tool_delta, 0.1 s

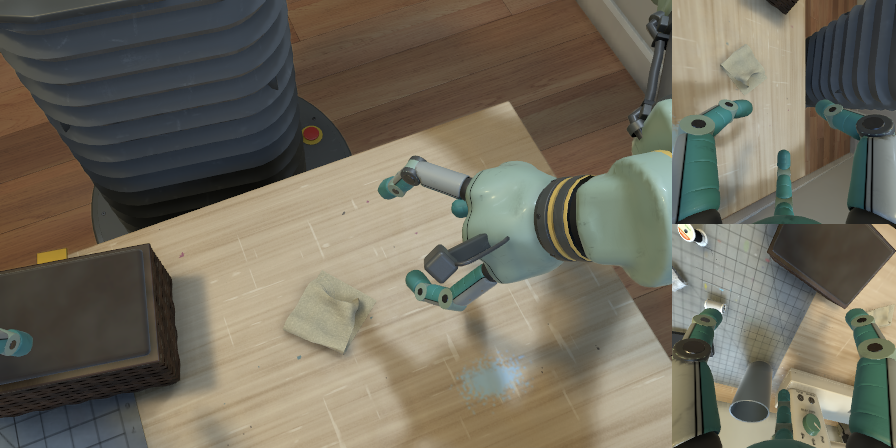R -263 462 55, 0 100 0, 97 0 23, 142, tips 0 -82 147, 71 41 147, -71 41 147. L 69 547 264, -55 76 34, -64 -65 41, 81, tips 0 48 147, 42 -24 147, -42 -24 147. Camera 691, -2 90 44, 100 2 0

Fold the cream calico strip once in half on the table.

R500500500500500500500 L508499510500497502485t500489500i491506500m509506500
